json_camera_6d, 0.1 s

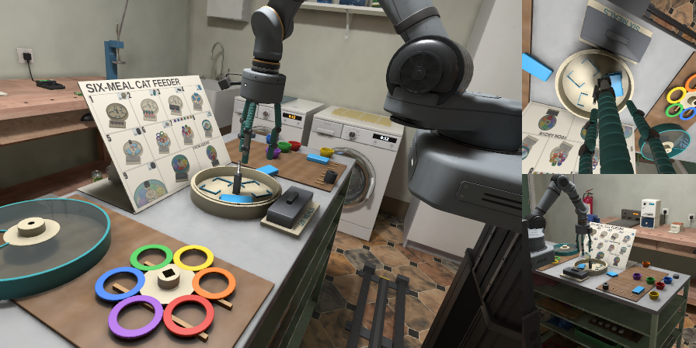R -21 -52 782, -15 90 40, 61 41 -68, 75. Base. Camera 409, 13 -91 -39
{"arm": {"position": [-0.021, -0.052, 0.782], "rotation": [0.774, -0.145, 0.616, 0.614, 0.408, -0.676], "gripper": 0.075}, "base": [0.000, 0.000, 0.000]}

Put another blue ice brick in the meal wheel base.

{"arm": {"position": [-0.008, -0.061, 0.834], "rotation": [0.699, -0.214, 0.683, 0.702, 0.386, -0.598], "gripper": 0.075}, "base": [0.000, 0.000, 0.000]}
